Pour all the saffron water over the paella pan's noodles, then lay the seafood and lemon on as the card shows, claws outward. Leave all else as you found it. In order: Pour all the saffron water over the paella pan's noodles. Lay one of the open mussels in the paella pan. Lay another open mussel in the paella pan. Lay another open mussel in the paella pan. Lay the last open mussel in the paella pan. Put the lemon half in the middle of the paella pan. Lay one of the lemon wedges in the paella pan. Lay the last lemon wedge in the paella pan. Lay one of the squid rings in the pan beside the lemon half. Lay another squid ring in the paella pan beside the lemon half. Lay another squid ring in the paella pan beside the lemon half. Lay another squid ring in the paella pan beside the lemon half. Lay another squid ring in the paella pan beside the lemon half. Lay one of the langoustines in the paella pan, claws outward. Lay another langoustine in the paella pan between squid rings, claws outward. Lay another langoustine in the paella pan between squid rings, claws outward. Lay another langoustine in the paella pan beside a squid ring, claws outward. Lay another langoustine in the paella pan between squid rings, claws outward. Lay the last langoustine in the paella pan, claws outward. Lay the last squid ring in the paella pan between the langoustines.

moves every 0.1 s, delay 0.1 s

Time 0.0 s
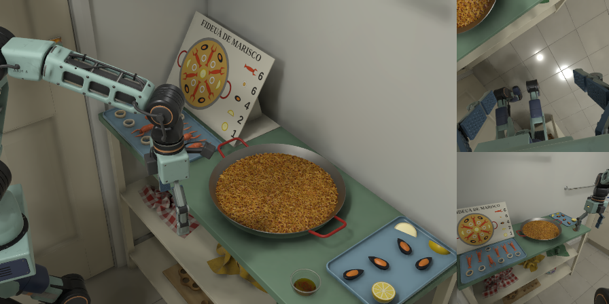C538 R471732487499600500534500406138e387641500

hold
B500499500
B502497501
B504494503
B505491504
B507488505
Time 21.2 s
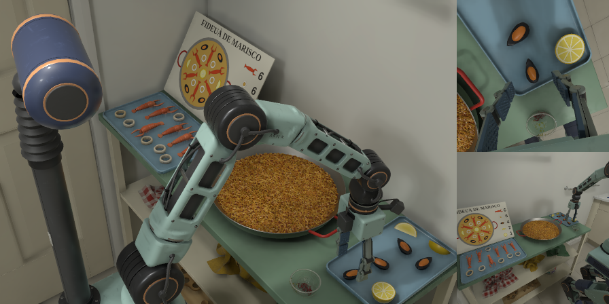C538 R575769483500600500540500408068e505650460

R500512500500501500500
R500514500
R500515500
R500514500
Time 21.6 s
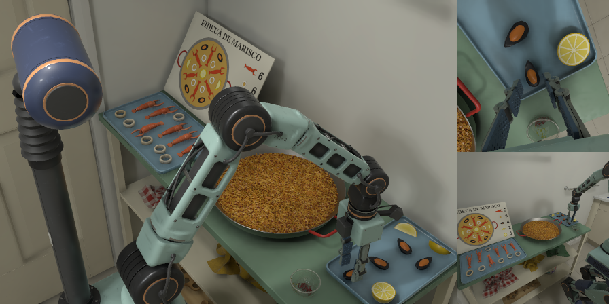C538 R575774483500600500538500408043e508652462

R500511500
hold
R500502500
hold
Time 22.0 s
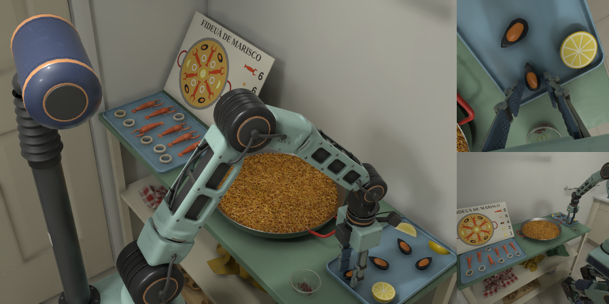C538 R575778483500600500538500408043e509653463

hold
R500502500500500500479
hold
hold
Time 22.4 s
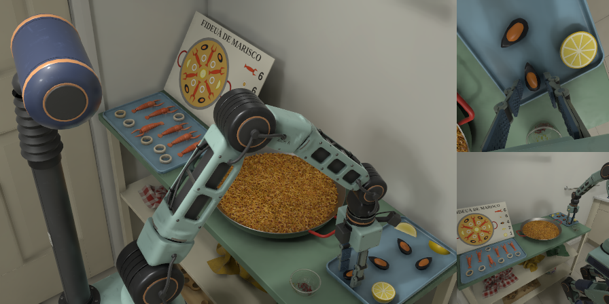C538 R575778483500600500538500408040e509653463

hold
hold
hold
R500498500500500500493
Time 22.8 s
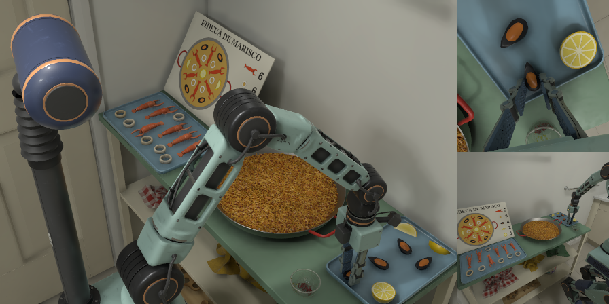C538 R575778483500600500538500408027e509653463

R500492500500500500504
R498481502
R495471504500499500500
R488467511500495500500
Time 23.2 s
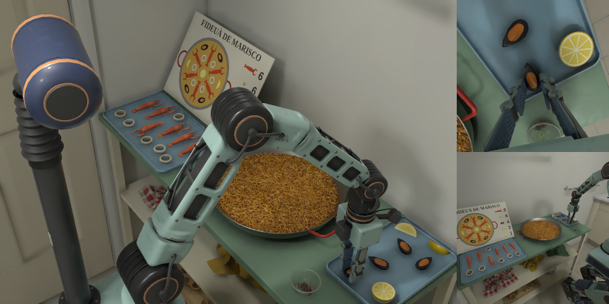C538 R574772484500600500538500408027e505650461

R479468520500489500500
R471474527500485500500
R467481531499482501500
R467489531499482501500
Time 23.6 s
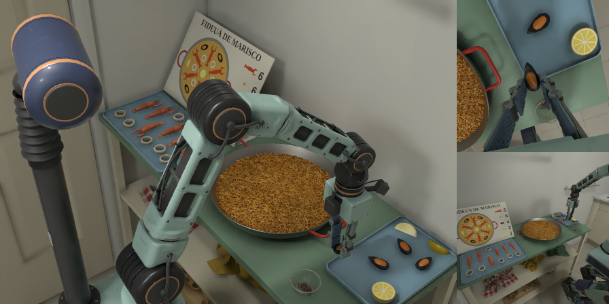C538 R564760493501600500554500416027e494645459

R466494533500482501500
R465496533501482500500
R465498532500481500500
R465499533500481501500
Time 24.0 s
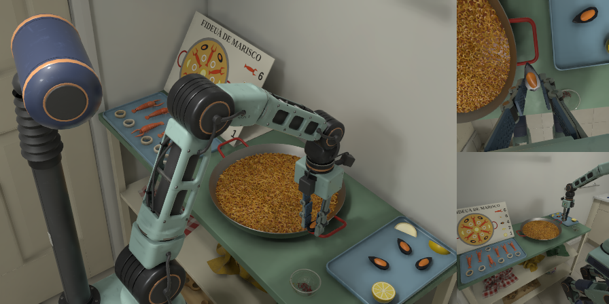C538 R551757505501600500573499431027e489643459

R465501533500481501500
R466501533500482500500
R465500533500481500500
R465500533501481501500
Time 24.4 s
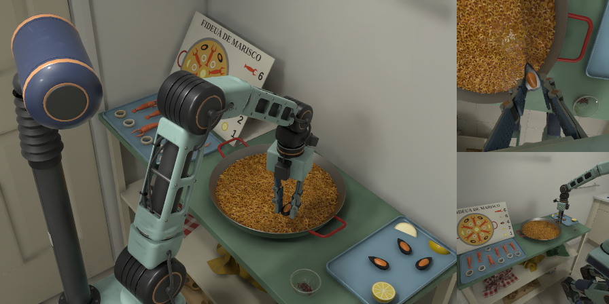C538 R536757519501600499589499454027e486642462

R466501532501482501500
R465502533501482500500
R465503533500482500500
R466505532500482500500
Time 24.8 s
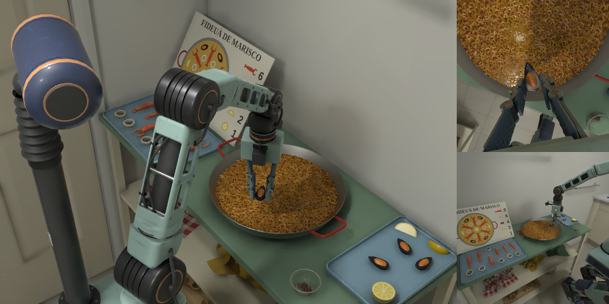C538 R519758535501600500599499485027e484644468

R467510531500482501500
R470514528501485501500
R475520523501490500500
R483523517501495500500
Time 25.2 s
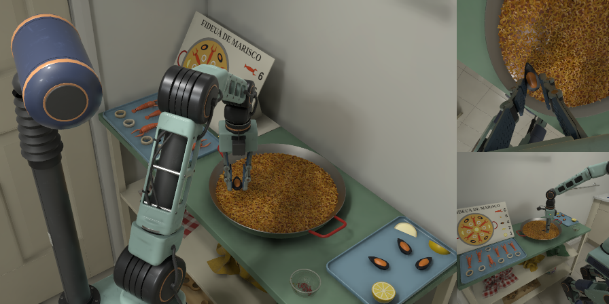C538 R505763548500600500600500509027e484647476

R492524509501498500500
R498520502
R499515500
R500509500
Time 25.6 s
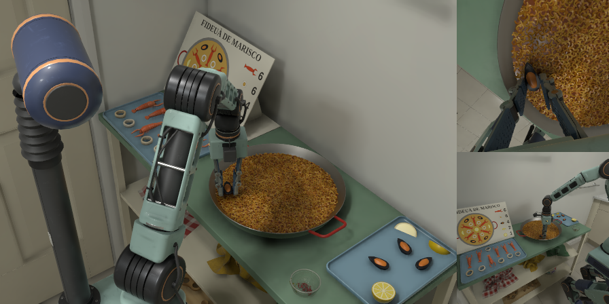C538 R501771551500600500599500512027e485650481

hold
hold
hold
R500500500500500500515
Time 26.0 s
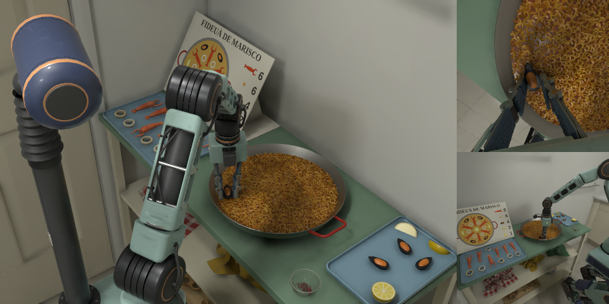C538 R501774551500600500599500512027e486651482

hold
hold
hold
hold
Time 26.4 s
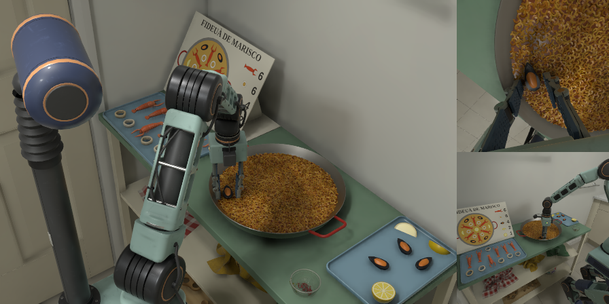C538 R501774551500600500599500512043e486651482

hold
R500496500
R500490500
R504481498
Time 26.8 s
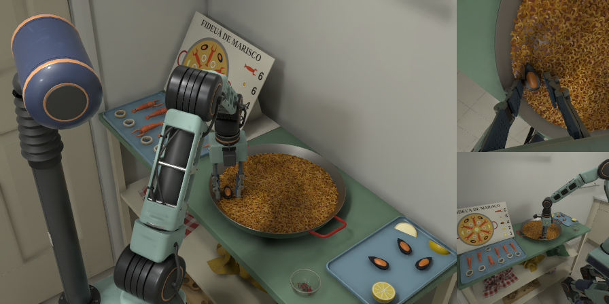C538 R501773551500600500599500512043e486650481

R510473495
R522471490500499500500
R536476484499498500500
R546483481499498500500
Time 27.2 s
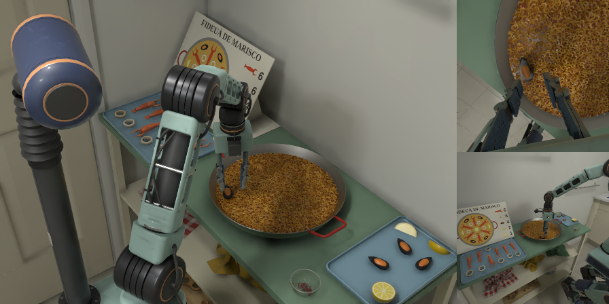C538 R508761548500600501599499513043e486647474

R551489479500497500500
R551494478500497500500
R552497478500497500500
R550499479499497500500
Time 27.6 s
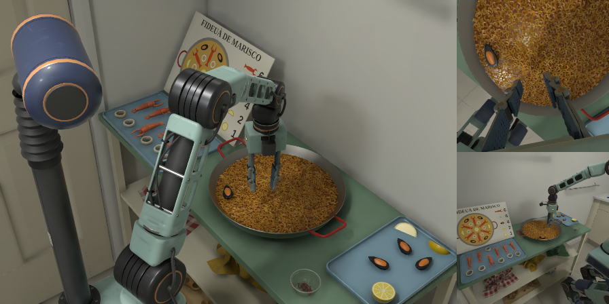C538 R530757539500600500599500517043e492647470

R550500478499497499500
R551500478500497499500
R550500478500497500500
R551500478500497500500
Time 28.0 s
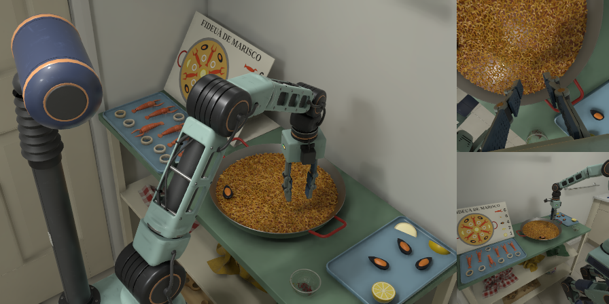C538 R552757529500600500598500522043e502651468

R550501478500497499500
R550500478500497499500
R551500478500497499500
R552501478500497499500
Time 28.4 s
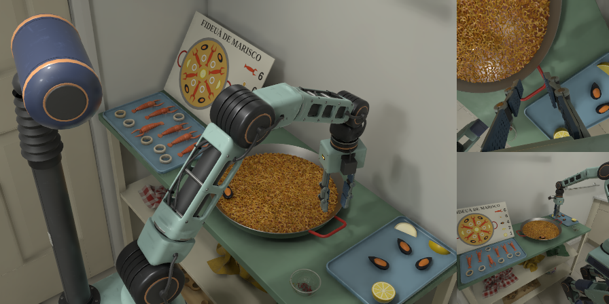C538 R575757520499600500596501527043e513657467

R550502478500497499500
R551504478500498499500
R551508479500497499500
R547512480
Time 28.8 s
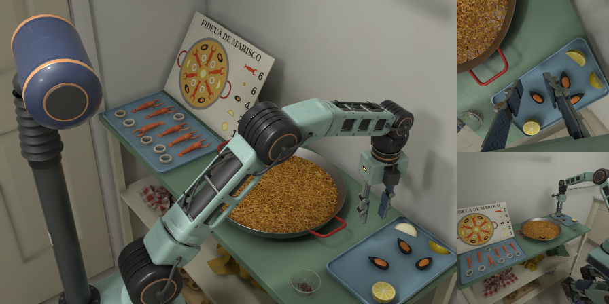C538 R594758512499600500595501530043e523664466

R539517483500498499500
R527518489
R515517495
R505511498
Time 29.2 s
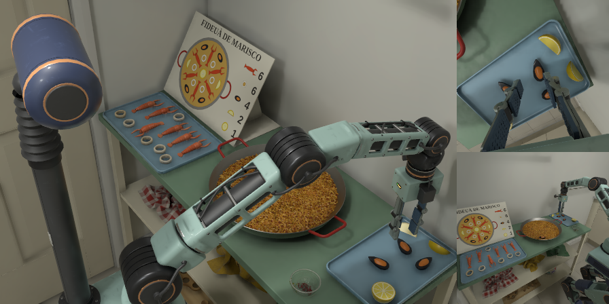C538 R612765505499600500594501533043e535678466

R501505499
hold
hold
R502505501
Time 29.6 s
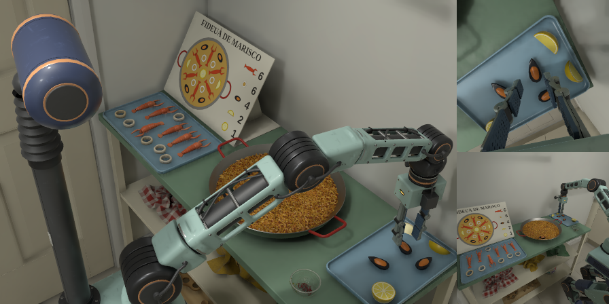C538 R612767504500600500594500533043e535678466

R505512501500501500500
R504520501
R502524500500501500500
R501520500500501500500
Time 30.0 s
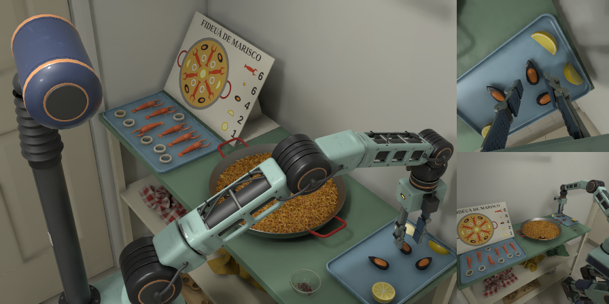C538 R614774505500600500595500532043e537682467

R501513500
R500507500
hold
hold
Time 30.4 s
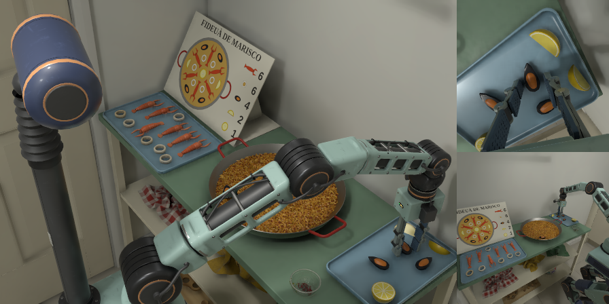C538 R614778505500600500595500532042e538684467

R500502500500500500480
hold
hold
hold
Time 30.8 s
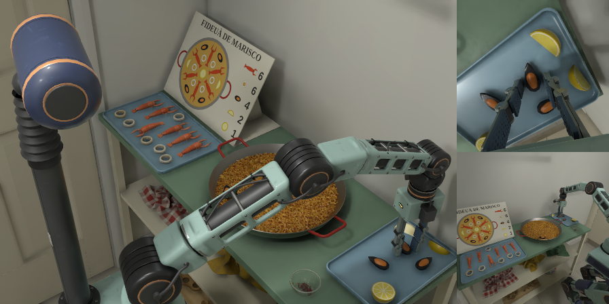C538 R614778505500600500595500532036e538684467

hold
hold
R501498500500500500493
R501493500500500500504
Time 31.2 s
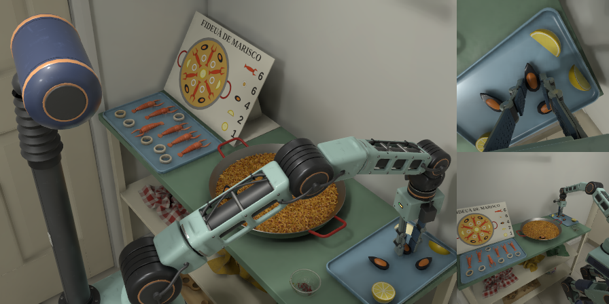C538 R614778505500600500595500532027e538684467

R499482501
R496472504
R490467511500501500500
R483467522500503500500
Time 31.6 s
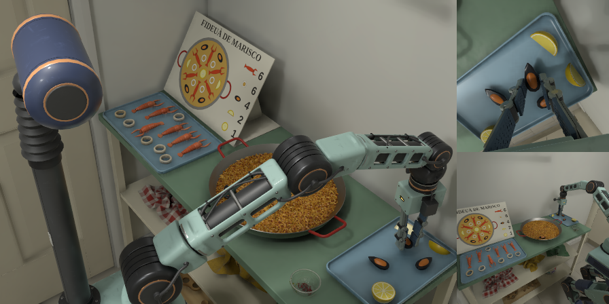C538 R613769506500600500595500531027e535679467

R475473531500504500500
R471481536500504500500
R469487538500504501500
R468493539500504501500
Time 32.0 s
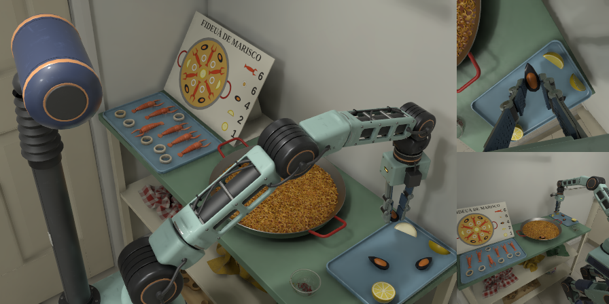C538 R602759520501600500597499526027e527673473

R467497540500504501500
R468499541500504500500
R468501541501504500500
R468504540501504501500
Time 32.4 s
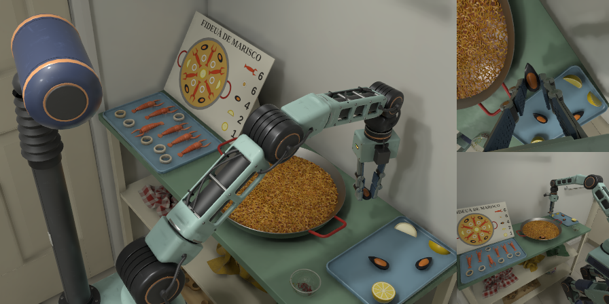C538 R589757535500600500598500520027e522671479

R469507538500504501500
R470511537500504500500
R474516532501503500500
R479521525501502500500
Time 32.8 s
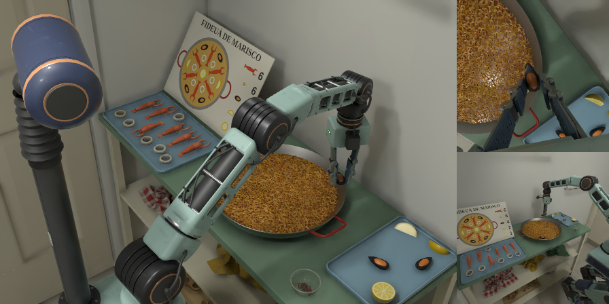C538 R575760552500600500599500514027e517673488

R488524516
R495523507
R498520502
R500514501
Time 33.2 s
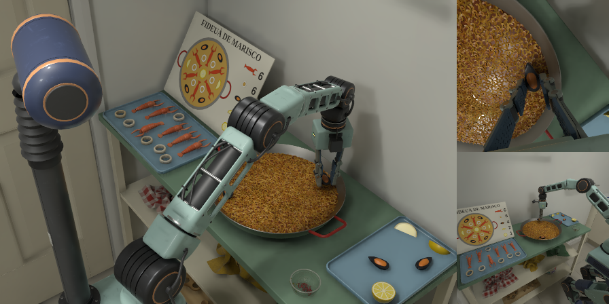C538 R569771559500600500599500512027e516677493

R500507500
hold
hold
R500500500
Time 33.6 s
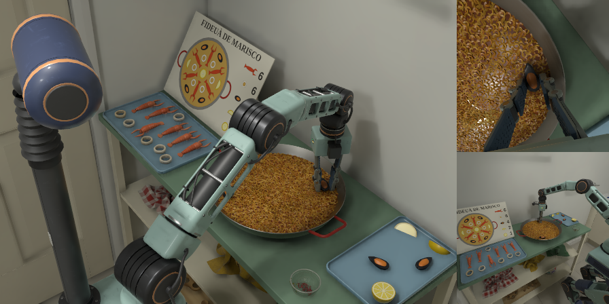C538 R569774559500600500599500512027e517677493

hold
R500500500499500500515
hold
hold
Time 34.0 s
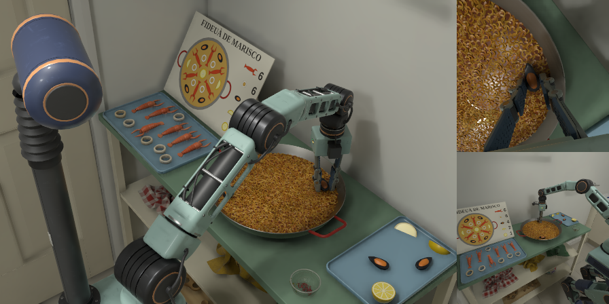C538 R569774559500600500599500512032e516678493

hold
R500497500
R500491500
R502483497501501500500
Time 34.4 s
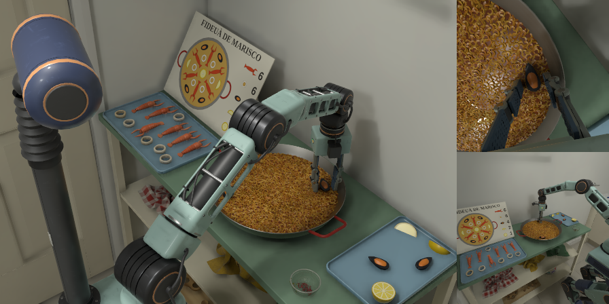C538 R569773559500600499599500512043e516677493

R505474493
R512471484500505500500
R520475473499510500500
R527482464500515500500
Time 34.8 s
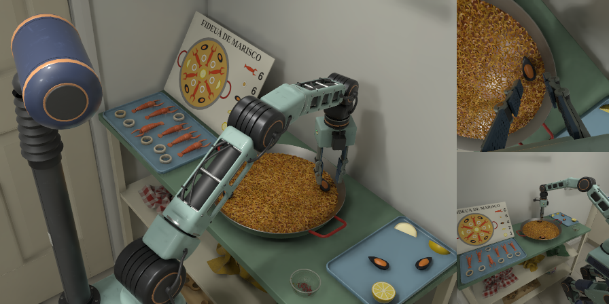C538 R572764556500600500600500509043e516673490

R529489461500517501500
R530493461500518501500
R530497461500518500500
R530498460500518500500
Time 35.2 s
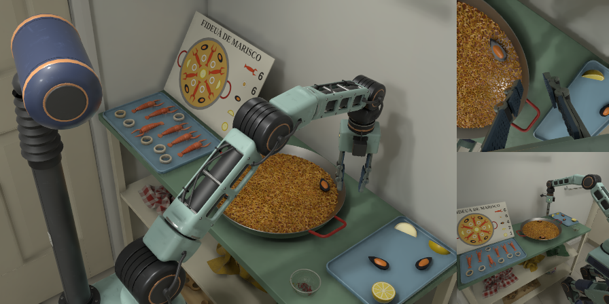C538 R586758538500600500598500481042e520670481

R530499460500518500500
R530500461499518500500
R529500460499518500500
R530502460500518500500
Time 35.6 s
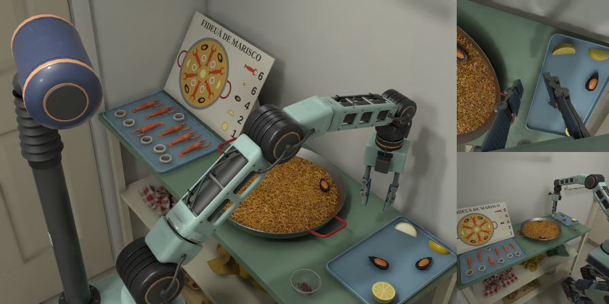C538 R599757520500600500589500455043e525671475

R531503460500518500500
R530505461500517500500
R529508461500518500500
R526512465500516499500
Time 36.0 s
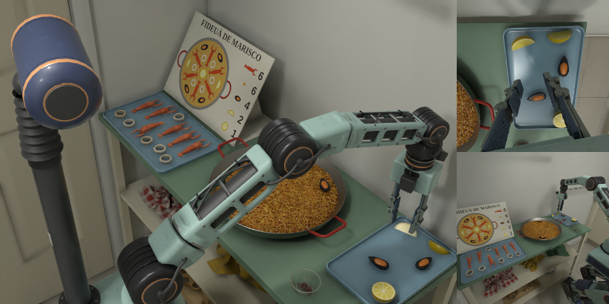C538 R612759503499600500574501433043e533677469

R522516470500512499500
R516517479500507500500
R509516489
R504512497499501499500
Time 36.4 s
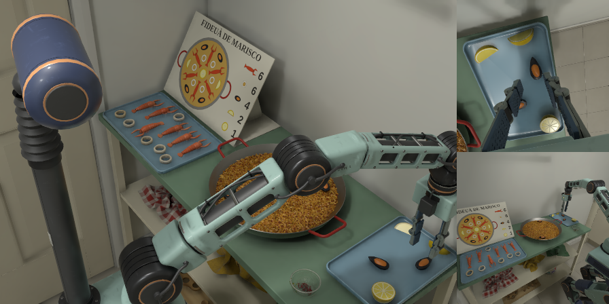C538 R620765492499600500563501422043e537682466

hold
hold
hold
hold
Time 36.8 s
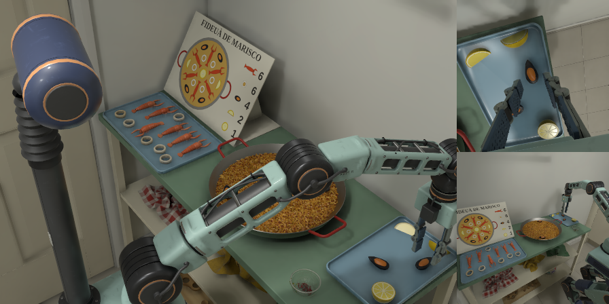C538 R621768491500600500562500422043e538683466

R498506501
R497512501
R498519501
R499523501500499500500
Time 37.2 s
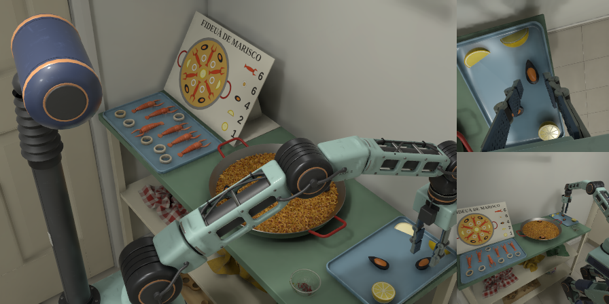C538 R620771492500600500562499422043e538683466

R499520500e502506504
R500513500e501504504
hold
hold
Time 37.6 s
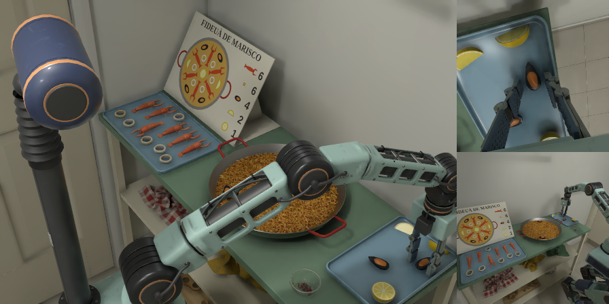C538 R620778492500600500563500422043e538685468

hold
R500502500500500500479
hold
hold
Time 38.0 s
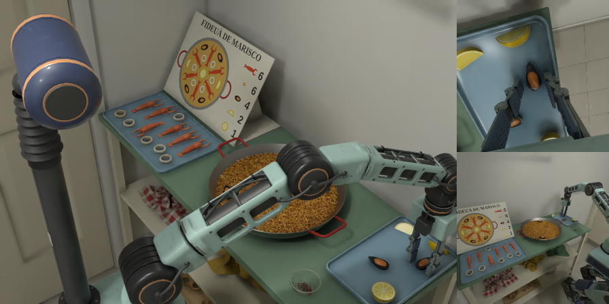C538 R620778492500600500563500422037e539685468

hold
hold
hold
R501499499500500500493
R501493499500500500504
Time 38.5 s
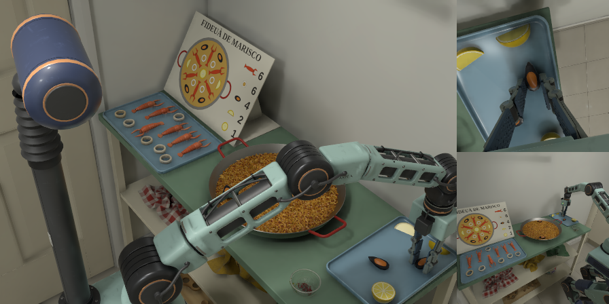C538 R620778492500600500563500422027e539685467

R499482501
R496470504500501500500
R490465513500503500500
R481467525500507500500
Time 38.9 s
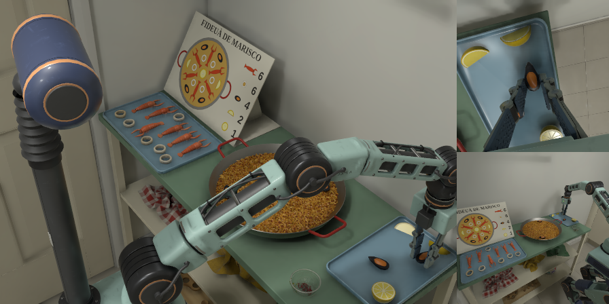C538 R619771493500600500562500422027e537682467

R474473535500510500500
R470481539500513501500
R469488542500514501500
R469493543500514501500
